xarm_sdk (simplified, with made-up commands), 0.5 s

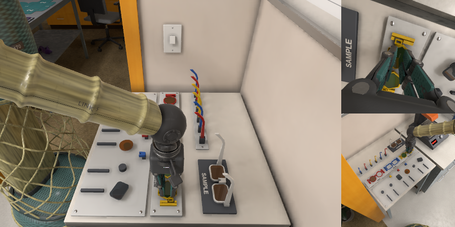R 857 -215 31, 0 0 -100, -95 -32 0, 16. Base. Camera 990 -554 592, -26 72 -64, 94 34 0
arm.set_servo_cartesian([857.1, -214.6, 31.5, -179.9, 0.0, -71.2])
arm.set_gripper_position(120)
base.move(0.0, 0.0, 0.0)

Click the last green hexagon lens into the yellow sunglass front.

arm.set_servo_cartesian([851.7, -217.3, 45.0, -179.8, 0.1, -71.7])
arm.set_gripper_position(178)
base.move(0.1, 0.0, 0.0)
